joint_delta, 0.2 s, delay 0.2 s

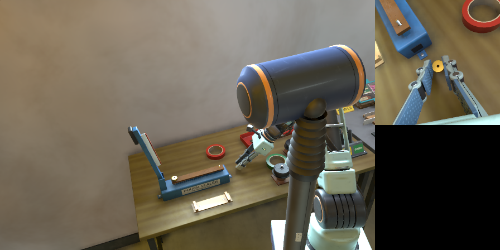R joints -3 36 7 114 59 42 48, 464 253 46, -2 64 -77, 100 3 -1, 21. Torso joints 244. Base. Camera -523 267 965, 81 16 -57, 11 -99 -13

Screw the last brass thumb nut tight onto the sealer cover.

R459475482364328694575491 B500500500
